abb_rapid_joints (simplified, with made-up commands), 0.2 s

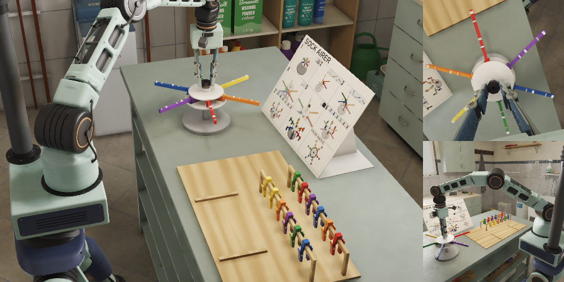R joints -53 53 -22 57 19 73 132, 500 442 1017, -1 1 -100, -99 14 1, 29. Torso joints 407. Base. Camera 3 -1294 1980, 24 80 -55, 96 -28 0
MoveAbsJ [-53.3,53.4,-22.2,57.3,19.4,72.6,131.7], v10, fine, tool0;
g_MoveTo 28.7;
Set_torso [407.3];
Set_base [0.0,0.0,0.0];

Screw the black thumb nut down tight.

MoveAbsJ [-53.3,53.4,-22.3,57.3,19.2,72.5,131.7], v20, fine, tool0;
g_MoveTo 0.0;
Set_base [0.0,0.1,0.0];
